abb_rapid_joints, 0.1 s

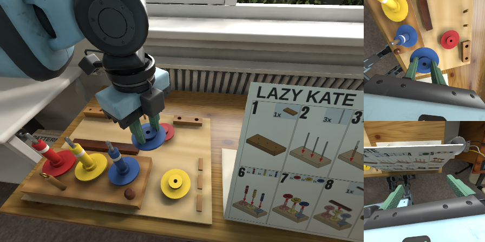R joints 49 115 28 110 -49 115 -147, 320 -418 342, 0 0 -100, 0 -100 0, 110. L joints 149 24 -94 107 110 -88 133, 455 58 158, 1 -1 -100, 77 -64 1, 32. Torso joints 248. Base. Head -3 46. Camera 242 -4 408, 69 -3 -72, -5 -100 0
T_ROB_R: MoveAbsJ [49.3,115.2,27.9,110.1,-48.5,115.3,-146.6], vmax, fine, tool0;
T_ROB_R: g_MoveTo 110.0;
T_ROB_L: MoveAbsJ [148.6,24.1,-94.0,107.5,110.1,-88.5,133.0], vmax, fine, tool0;
T_ROB_L: g_MoveTo 31.9;
Set_torso [248.2];
Set_base [0.0,0.0,0.0];
Set_head [-2.8,46.3];

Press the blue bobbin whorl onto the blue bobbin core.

T_ROB_R: MoveAbsJ [49.3,115.3,28.0,110.0,-48.5,115.4,-146.7], vmax, fine, tool0;
T_ROB_L: MoveAbsJ [153.3,29.2,-91.9,109.6,115.5,-92.5,131.1], vmax, fine, tool0;
T_ROB_L: g_MoveTo 21.1;
Set_torso [247.4];
Set_base [0.0,0.1,0.0];
